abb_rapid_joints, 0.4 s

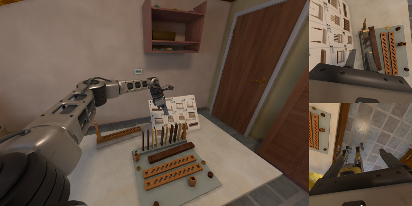R joints 122 58 -86 119 -59 107 -113, 320 -220 412, 0 0 -100, 0 -100 0, 110. L joints 100 53 -105 64 -68 65 -47, 600 356 259, 33 -28 -90, -79 -61 -11, 27. Torso joints 477. Base. Head 39 25. Camera 112 58 583, 70 57 -42, 63 -78 0
T_ROB_R: MoveAbsJ [121.7,57.8,-86.1,119.4,-59.0,107.4,-112.9], vmax, fine, tool0;
T_ROB_R: g_MoveTo 110.0;
T_ROB_L: MoveAbsJ [100.1,52.5,-104.8,64.0,-67.8,64.5,-46.9], vmax, fine, tool0;
T_ROB_L: g_MoveTo 27.3;
Set_torso [477.2];
Set_base [0.0,0.0,0.0];
Set_head [39.0,24.9];

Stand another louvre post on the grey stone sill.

T_ROB_L: MoveAbsJ [95.5,39.3,-102.7,54.1,-66.7,55.1,-30.8], vmax, fine, tool0;
